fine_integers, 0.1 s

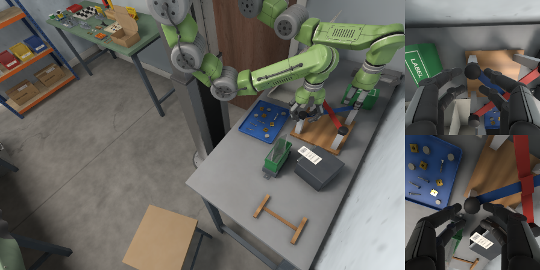R 436 11 139, 0 -1 -100, 89 46 0, 38, tips 18 -27 147, 18 27 147, -18 22 146, -18 -22 145. L 556 182 140, 0 0 -100, -2 -100 0, 38, tips 18 28 147, 18 -27 147, -18 -20 145, -18 21 145. Base. Camera 601 -597 817, -51 36 -78, 74 65 -18
43643,1134,13915,16243,26844,-110,3797,1790,-2706,14651,1842,2692,14664,-1842,2238,14550,-1842,-2183,14537,55639,18185,13962,-31382,303,78,3835,1826,2765,14654,1842,-2670,14689,-1842,-2015,14489,-1842,2060,14497,0,0,0

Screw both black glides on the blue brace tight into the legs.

44309,1778,13946,8615,30188,29,3842,1789,-2702,14640,1842,2787,14704,-1842,2605,14678,-1842,-2683,14637,55832,17276,13876,-30372,-7966,107,3861,1826,2712,14655,1842,-2781,14703,-1842,-2589,14606,-1842,2535,14643,-4,-1,0
